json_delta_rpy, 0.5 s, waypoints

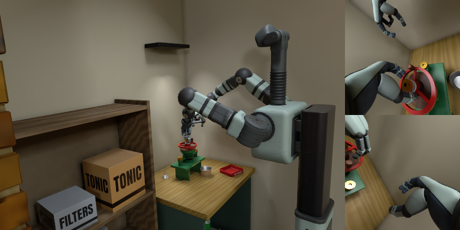R 633 -197 267, -1 0 -100, 94 33 -1, 46, tips 12 10 105, 20 69 105, 5 68 105, -9 34 55. L 578 -22 223, 0 2 -100, -78 62 1, 51, tips 13 -7 105, 19 -70 105, 5 -71 105, -8 -34 55. Base. Camera -330 1076 639, 67 -72 -18, -74 -67 -5

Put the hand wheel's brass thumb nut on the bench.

{"right": {"position": {"x": -0.6, "y": 1.0, "z": 0.7}, "rotation": {"roll": -0.1, "pitch": -0.1, "yaw": 0.0}, "thumb": {"thumb_x": 0.1, "thumb_y": -0.3, "thumb_z": 0.0}, "index": {"index_x": 0.0, "index_y": 0.2, "index_z": 0.0}, "middle": {"middle_x": 0.0, "middle_y": 0.2, "middle_z": 0.0}, "ring": {"ring_x": 0.0, "ring_y": 0.0, "ring_z": 0.1}}, "left": {"position": {"x": -2.4, "y": 4.3, "z": 0.9}, "rotation": {"roll": -0.4, "pitch": -0.2, "yaw": -1.5}, "grip": 0.63, "thumb": {"thumb_x": -0.3, "thumb_y": -1.0, "thumb_z": 0.1}, "index": {"index_x": 0.0, "index_y": -0.2, "index_z": 0.0}, "middle": {"middle_x": 0.0, "middle_y": -0.2, "middle_z": 0.0}, "ring": {"ring_x": 0.0, "ring_y": -0.5, "ring_z": -0.4}}, "base": {"forward": 0.0, "left": 0.1, "turn_left": 0.0}}
